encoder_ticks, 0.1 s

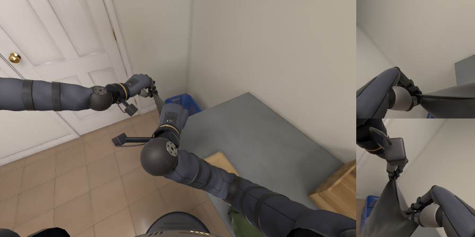R joints 30 -6 -63 127 -44 -114 44, 434 21 338, 50 -8 -86, 85 -14 50, 0, tips 15 39 126, 24 53 126, 4 53 127, -13 47 122, -28 49 110. L joints 111 50 -130 117 -11 -25 113, 580 100 338, 45 -34 -82, -66 49 -57, 0, tips 14 -39 125, 20 -51 126, 4 -50 126, -12 -47 122, -28 -49 109. Torso joints 805. Base. Head 0 50. Camera 127 0 712, 64 0 -77, 0 -100 0
2389,1983,1334,3497,1548,746,2544,0,15,39,126,24,53,126,4,53,127,-13,47,122,-28,49,110,3316,2613,574,3382,1925,1766,3336,0,14,-39,125,20,-51,126,4,-50,126,-12,-47,122,-28,-49,109,805,0,0,2048,2049,2617

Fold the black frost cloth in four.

2394,2020,1302,3488,1570,750,2604,0,17,66,115,20,38,120,4,43,122,-13,47,122,-28,49,110,3267,2618,592,3373,1884,1758,3345,0,17,-63,116,19,-38,121,4,-44,122,-12,-48,122,-28,-49,109,805,0,0,2048,2049,2617
